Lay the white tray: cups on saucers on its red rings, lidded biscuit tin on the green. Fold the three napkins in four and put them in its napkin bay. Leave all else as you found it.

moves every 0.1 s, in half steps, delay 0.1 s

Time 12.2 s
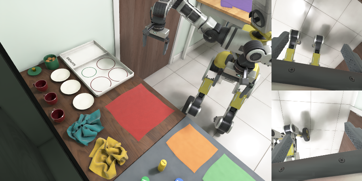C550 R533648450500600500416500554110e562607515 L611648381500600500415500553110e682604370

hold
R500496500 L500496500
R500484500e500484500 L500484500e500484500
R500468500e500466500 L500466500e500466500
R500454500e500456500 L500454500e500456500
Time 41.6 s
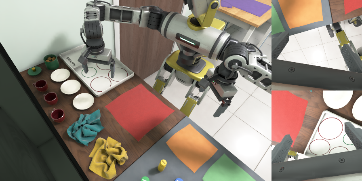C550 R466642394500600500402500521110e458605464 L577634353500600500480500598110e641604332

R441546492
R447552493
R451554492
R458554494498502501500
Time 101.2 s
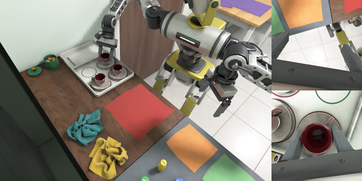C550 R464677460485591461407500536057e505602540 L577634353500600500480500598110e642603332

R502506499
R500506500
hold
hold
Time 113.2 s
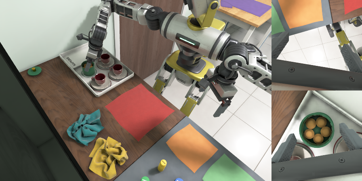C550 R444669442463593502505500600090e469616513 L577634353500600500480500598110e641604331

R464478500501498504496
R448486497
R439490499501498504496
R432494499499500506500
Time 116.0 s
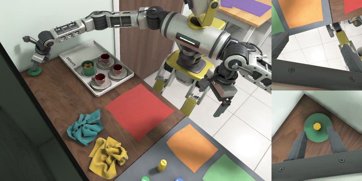C550 R369675439444583500500500600043e459626481 L577634353500600500480500598110e641604332

R487522500
R486522501
R486522501
R488518501
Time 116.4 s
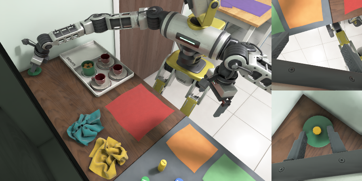C550 R366680439444583500500500600043e459628476 L577634353500600500480500598110e641604331

R490516500
hold
hold
hold
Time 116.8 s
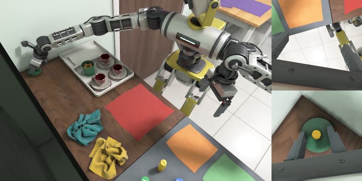C550 R364682439444583500500500600043e459629472 L577634353500600500480500598110e641604331

R500504500500500500495
hold
hold
R500504500500500500495
hold
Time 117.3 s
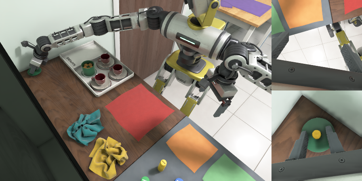C550 R364682439444583500500500600038e459629472 L577634353500600500480500598110e641604332

R500504500499500498495
hold
R500504500502500499495
hold
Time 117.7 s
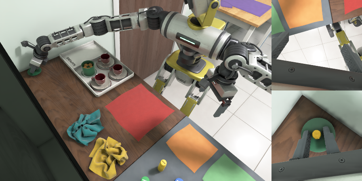C550 R364682439444583499500501600028e459629472 L577634353500600500480500598110e641604332

R500504500500500500495
hold
R500504500500500500495
hold
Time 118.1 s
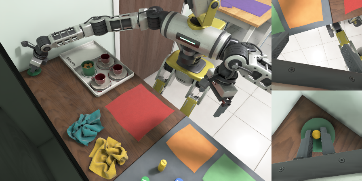C550 R364682439444583500499500600018e459629472 L577634353500600500480500598110e641604332

R500504500500500500495
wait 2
R503496500
R506488501
R506480501
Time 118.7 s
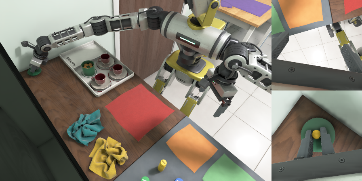C550 R364682439444583500499500600017e459629473 L577634353500600500480500598110e641604332

R507478500
R506480501
R507480500
R512474499e499484521
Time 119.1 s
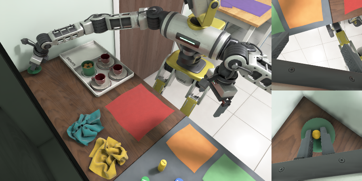C550 R366678439444583500499500600017e459628476 L577634353500600500480500598110e641604331

R517468499
R527466499
R536466500
R543468500
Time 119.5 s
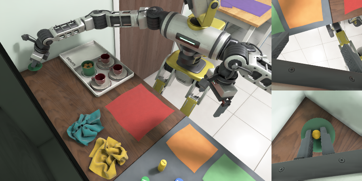C550 R370672439444583500500500600017e459624482 L577634353500600500480500598110e641604332

R550470500
R558472501
R562474503
R567478502500500497500
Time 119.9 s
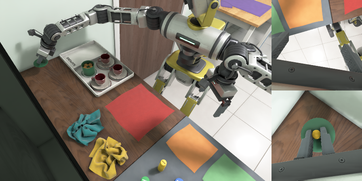C550 R381665439443582499500500600017e461622493 L577634353500600500480500598110e641604332

R571484501
R574486501
R575488503
R575492503
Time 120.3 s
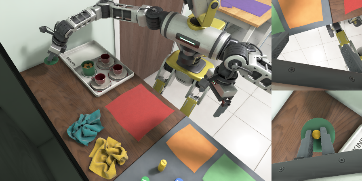C550 R396660440444583500499500600017e464619502 L577634353500600500480500598110e641604332

R576494500
R576498500
R574500501
R572502502
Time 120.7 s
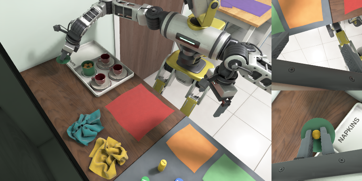C550 R413659441444583500499500600017e467616509 L577634353500600500480500598110e641604332

R570504502
R564508501
R560510502
R557510502
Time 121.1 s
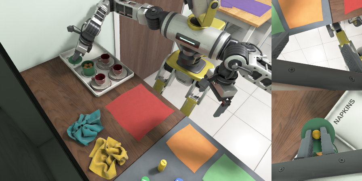C550 R428660441444583499500500600017e470615513 L577634353500600500480500598110e641604332

R550514500
R538518501
R530520500
R517514499
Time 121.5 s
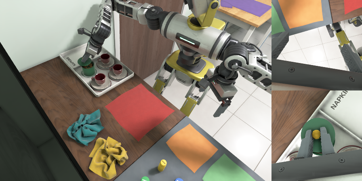C550 R439663442444583500499500600017e470615514 L577634353500600500480500598110e641604332

hold
R500500500
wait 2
R498502501
R498508501
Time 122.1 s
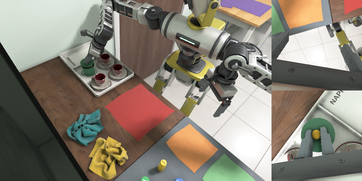C550 R441664442444583500500500600017e470615514 L577634353500600500480500598110e641604332

R498510501
R498508501
R500506500
R500506500
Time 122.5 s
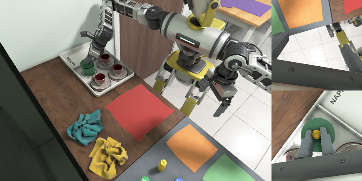C550 R441666442444583499499500600017e470615514 L577634353500600500480500598110e641604332

R500508500
R500506500
R500504500
R500504500
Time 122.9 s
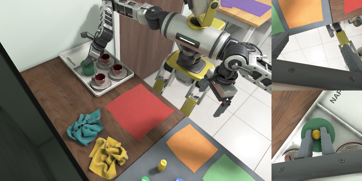C550 R441667442444583500500500600017e470615514 L577634353500600500480500598110e641604332

R500506500
R500506500
hold
hold
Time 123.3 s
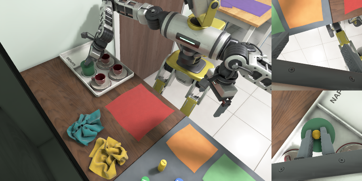C550 R441668442444583499500500600017e470615514 L577634353500600500480500598110e641604332

R500506500500500500521
hold
hold
hold
R507496502
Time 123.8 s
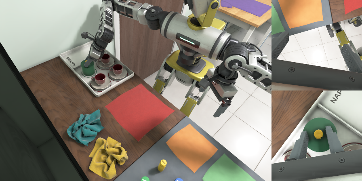C550 R441668442443582499499501600037e470615514 L577634353500600500480500598110e641604331

R517478502
R526462501
R528456501
R523466500
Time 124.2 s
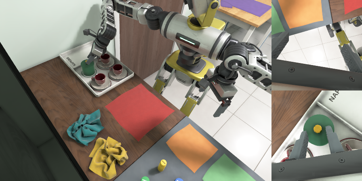C550 R445662442444583499499500600038e471615514 L577634353500600500480500598110e641604332

hold
R502498499
hold
hold
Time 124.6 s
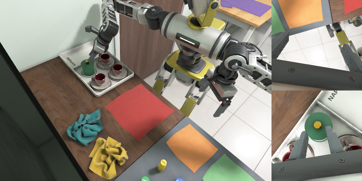C550 R447659442444583499500500600038e470614514 L577634353500600500480500598110e641604332

R511488484505486496500 L492506503500506500495
R521478469511470494500 L483514508500512500491
R528478464514464495500 L479518509500514500500
R532482466514464495500 L479518509500514500495
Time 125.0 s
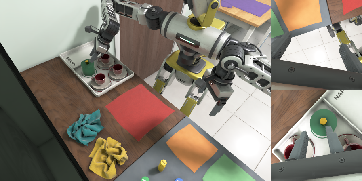C550 R450656438446584496485495599038e469615512 L575636354500600500485500599101e639604331

R534486466512464493500 L480518510500514500500
R536490465511464494500e483500471 L479518511500516500495
R537492466512464496500 L480520513500516500500
R540494470514464495500 L478522514500516500496
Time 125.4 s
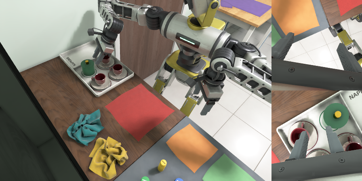C550 R458653430452587490459487590038e465617505 L570640357501600500497500600091e634605329

R543498470512464493500 L479522516500518500500
R541500468511464494500 L479524516501518502495
R541502471511464494500 L479524516501518502500
R543504474512464493500 L481524517500518500496
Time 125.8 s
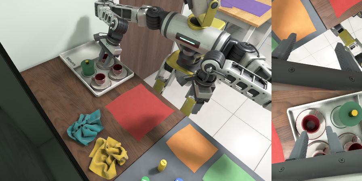C550 R467653424458590486435482574038e462618497 L566645360500600500510500600082e629607328

R545506476514464495500 L480526520500520500500
R545508476514464495500 L480528520500520500495
R545510476512464493500 L482528519500518500500
R544512479512464493500 L482526519500520500495
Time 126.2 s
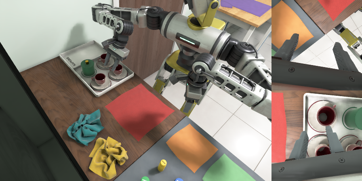C550 R477654418467593485417478551038e459619488 L561651364501600500525500597073e622610327

R545512480511464494500 L483528518500520500500
R545514483511466494500 L485530517500518500495
R546518485512466493500e497498460 L485530519501518502500
R545520486512464493500e498488464 L486530521501520502496
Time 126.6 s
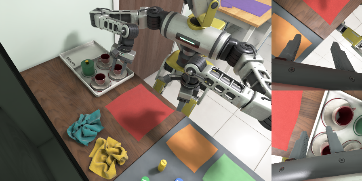C550 R487657414475596485406479525038e458621479 L558657368501600500538500592063e616613327

R543520487512464496500e496492465 L489530519500520500500
R544522492512464493500 L488530517500518500495
R544524494512464493500 L489530516500518500500
R544528494512464493500 L491530514500518500496
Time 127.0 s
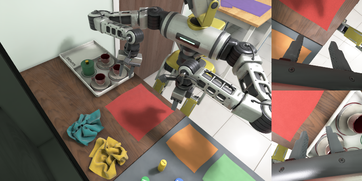C550 R497662412483598489402482496038e458621471 L555664372500600500551500586054e611617327

R542530498511464494500 L493530513500518500500
R540530502511464494500 L494530512500518500495
R538532506514464495500 L494530512500516500500
R536534508514464495500 L497530510500516500496
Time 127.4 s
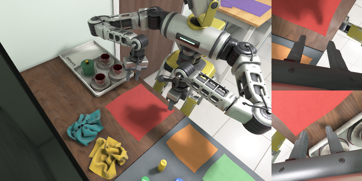C550 R506668412489599494406488468038e458624464 L553671375501600500563500578045e608620328

R533534510511466494500 L499528508501516502500e497510502
R532534516511466494500 L499526508501514502495e498506501
R530534520512464493500 L501526504498512501500
R527532519512466493500 L502524503500512500500
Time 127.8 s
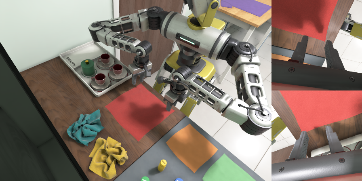C550 R513676415494600501418495443038e460629459 L553677377500600500571500570036e607623328

R517520512508480497500 L501514502500508500500
L500504500
hold
R498500501500500500500
hold
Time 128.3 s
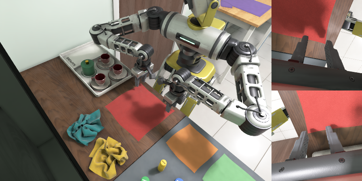C550 R516680417495600505426500433038e461631458 L553680377500600500574500567036e606625329

R500502500 L500502500
R500512500 L500512500
R500522500 L498522501
R500526500 L498526501
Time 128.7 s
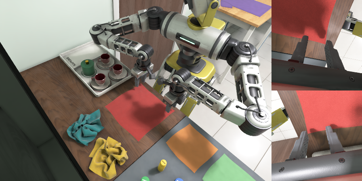C550 R516681417495600505426500433038e461632458 L553681377500600500574500567036e607625329

R500524500 L498524501
R500518500 L500518500
R500512500 L500512500
R500508500 L500508500
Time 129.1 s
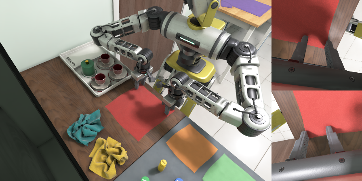C550 R516686417495600505426500433038e461635459 L553686377500600500574500567036e606628329

R500506500 L500506500
R500508500500500500497 L500504500
R500508500500500500508
hold
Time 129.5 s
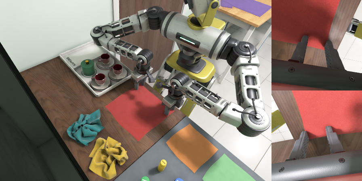C550 R516686417495600505426500433035e461635459 L553686377500600500574500567036e607628329

hold
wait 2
R500506500500500500492 L500504500500500500491
hold
hold
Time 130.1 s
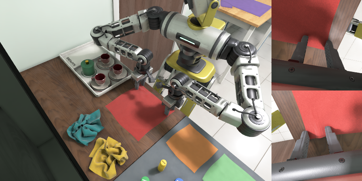C550 R516686417495600504426500433028e461635459 L553686377500600500574500567027e606628329

L500504500500500500503
R500506500503500500495 L500504500500500500495
hold
R498506501500500500500
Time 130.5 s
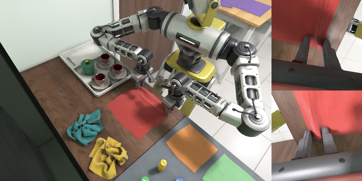C550 R516686417495600505426500433023e461635459 L553686377500600500574500567022e606628329

hold
R500506500500500500493 L500504500500500500494
hold
hold
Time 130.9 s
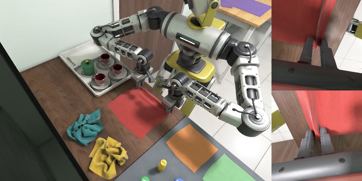C550 R516686417495600504426500433016e461635459 L553686377500600500574500567017e606628329

hold
R500506500500500500495 L499504498500500500494
hold
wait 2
R498506501503500500496 L500504500500500500497
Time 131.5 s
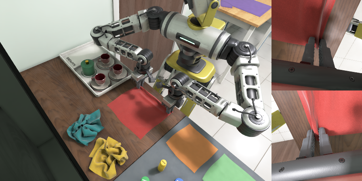C550 R516686417495600504426499433011e461635459 L553686377500600500574500567011e606628329

L500504500500500500497
hold
hold
L499504498502500499495
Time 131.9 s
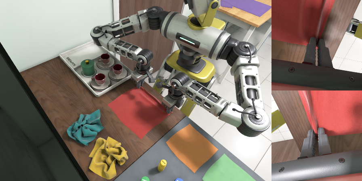C550 R516686417495600505426500433008e461635459 L553686377500600500574500567006e606628329

hold
hold
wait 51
R498496501 L499494498
R497488500 L499486498
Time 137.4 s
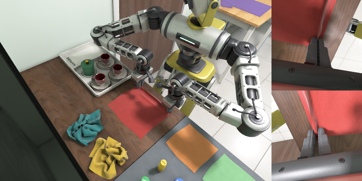C550 R516686417495600505426500433008e461635459 L553686377500600500574500567002e607628329

R498478497 L498476497
R495472494502500499500 L496472495502500499500
R491468492502500496500 L491470492502500496500
R487468490502500496500 L487468490502500496500
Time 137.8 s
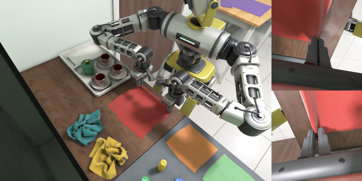C550 R515681416496600506426501433008e461633458 L552681376501600501574499567002e606626329

R485466487505500496500 L485466487504500495500
R481466482506500495500 L481466482505500494500
R476468478507500492500 L476468478507500492500
R472472476506500491500 L471470475507500492500
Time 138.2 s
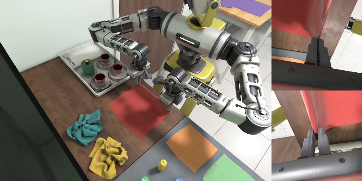C550 R511674413500600510426506433008e460629458 L548674373505600504574493567002e604622329

R468474472508500491500e494480499 L465476471508500491500
R464478470510500490500e497470492 L463480468510500490500
R462484466510500490500e499472488 L462484466510500490500
R462488466508500491500e500482487 L463488468508500491500
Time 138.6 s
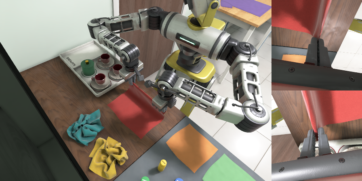C550 R504668407508598516427516434008e459624457 L541668366512599511573483566002e600620330

R476494478505500494500e501494492 L477494480505500494500
Re500498497 L492498493
hold
hold
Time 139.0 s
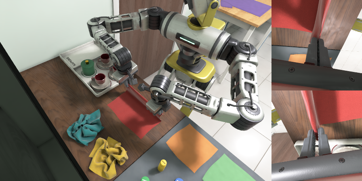C550 R500667403512597520428522434008e459621455 L537667363516598515573478565002e595619331

hold
hold
hold
hold
R485502487504500495500 L483502485504500495500
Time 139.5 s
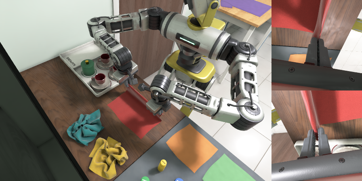C550 R500667403511597519428521434008e459621455 L537667363516598514573478565002e595619331

R468504472510500490500 L468504472510500490500
R462510466511500489500e507494472 L463510468511500489500
R466514468510500490500e507488472 L466514468509500488500
R468518472508500491500e506494478 L467520470507500490500
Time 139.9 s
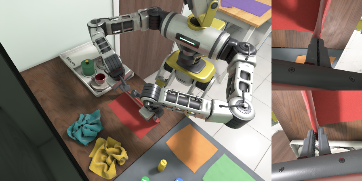C550 R493668397518595526430531436008e460621452 L530668357523595521571469563002e590620333

R471524475507500492500 L469524473507500492500
R473526478505500494500 L475528477505500494500
R478528481505500494500 L480528480505500494500
R483532485504500495500 L483530485504500495500
